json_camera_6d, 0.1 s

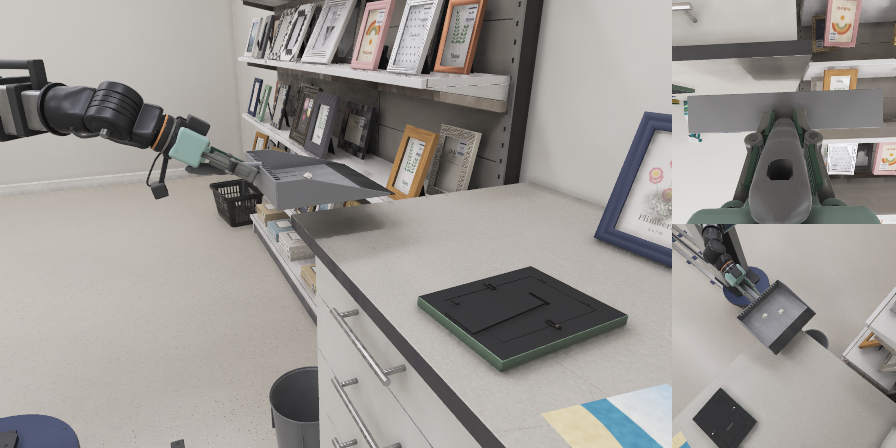R -160 -95 843, 81 35 48, -37 -33 87, 22. Base. Camera 1225, -1 -93 -36
{"arm": {"position": [-0.160, -0.095, 0.843], "rotation": [-0.463, 0.876, 0.139, -0.371, -0.334, 0.867], "gripper": 0.022}, "base": [0.000, 0.000, 0.000]}

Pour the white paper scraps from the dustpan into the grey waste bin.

{"arm": {"position": [-0.158, -0.123, 0.907], "rotation": [-0.453, 0.880, 0.143, -0.378, -0.335, 0.863], "gripper": 0.000}, "base": [0.000, 0.000, 0.000]}
